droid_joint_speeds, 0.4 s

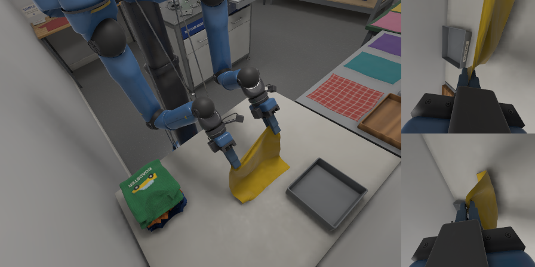R joints -22 0 128 -14 -91 116, 513 -104 188, 64 -1 -77, -76 17 -63, 9. L joints -21 0 128 -13 -90 -73, 513 101 188, 64 -1 -77, -77 0 -64, 6. Torso joints 691. Base. Camera 760 -329 796, -56 28 -78, 61 77 -16

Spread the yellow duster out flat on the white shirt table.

[-0.12, -0.35, 0.07, -0.07, 0.28, 0.17, 0.93, -0.13, -0.34, 0.07, -0.10, 0.28, 0.17, 0.99, 0.000, 0.000, 0.000, 0.000]
